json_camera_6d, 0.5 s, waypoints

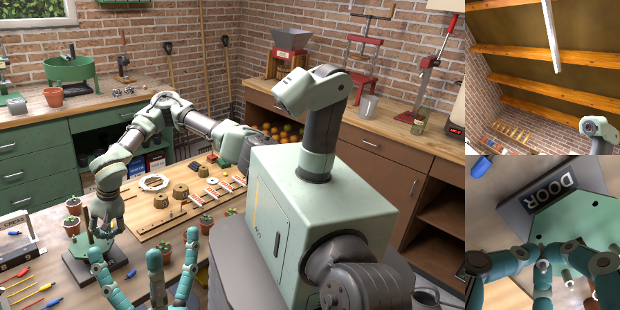R -373 233 984, -21 83 51, -93 -33 15, 6, tips 0 -11 145, 9 5 145, -10 6 145. L -116 130 457, -16 -99 7, 32 -11 -94, 142, tips 0 82 147, 71 -41 147, -71 -41 147. Base. Camera 813, 5 -88 -48
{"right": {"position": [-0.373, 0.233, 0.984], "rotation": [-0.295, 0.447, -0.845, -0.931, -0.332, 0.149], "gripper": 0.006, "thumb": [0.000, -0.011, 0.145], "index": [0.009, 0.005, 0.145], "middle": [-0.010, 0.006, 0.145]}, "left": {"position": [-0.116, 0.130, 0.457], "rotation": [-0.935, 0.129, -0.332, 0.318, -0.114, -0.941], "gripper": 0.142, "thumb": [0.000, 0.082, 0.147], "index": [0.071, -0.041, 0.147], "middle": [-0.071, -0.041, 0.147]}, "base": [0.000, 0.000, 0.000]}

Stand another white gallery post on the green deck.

{"right": {"position": [-0.373, 0.235, 0.984], "rotation": [-0.288, 0.445, -0.848, -0.933, -0.330, 0.143], "gripper": 0.000, "thumb": [0.000, 0.001, 0.139], "index": [-0.007, -0.004, 0.135], "middle": [0.006, -0.004, 0.135]}, "left": {"position": [-0.116, 0.130, 0.457], "rotation": [-0.934, 0.128, -0.333, 0.319, -0.114, -0.941], "gripper": 0.142, "thumb": [0.000, 0.082, 0.147], "index": [0.071, -0.041, 0.147], "middle": [-0.071, -0.041, 0.147]}, "base": [0.000, 0.000, 0.000]}
